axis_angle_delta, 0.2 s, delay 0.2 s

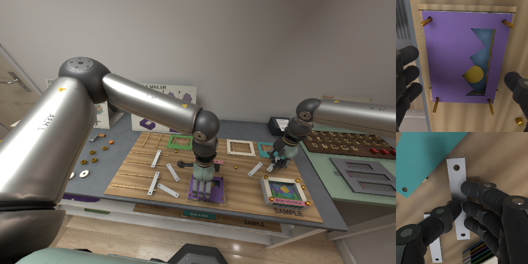R 551 -329 51, 0 -2 -100, -64 -77 1, 0, tips 0 -10 145, 23 8 147, 0 8 147, -23 8 147. L 394 14 82, -1 -1 -100, 100 -6 -1, 94, tips 0 57 145, 23 -54 146, 0 -55 147, -23 -53 146. Base. Camera 138 7 604, 72 8 -69, 11 -99 0

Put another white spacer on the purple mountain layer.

right position: -2.5 4.3 5.5; rotation: 0.02 -0.01 1.00 9.8; gripper: 0.0; thumb: 0.0 0.9 -0.4; index: 0.0 -0.4 -0.2; middle: 0.0 -0.5 -0.2; ring: 0.0 -0.4 -0.2
left position: -1.1 8.3 0.7; rotation: 0.04 0.00 -1.00 11.2; gripper: 6.7; thumb: 0.0 -1.1 0.0; index: 0.0 1.9 0.0; middle: 0.0 1.9 0.0; ring: 0.0 1.9 0.0
base: 0.0 0.0 0.0
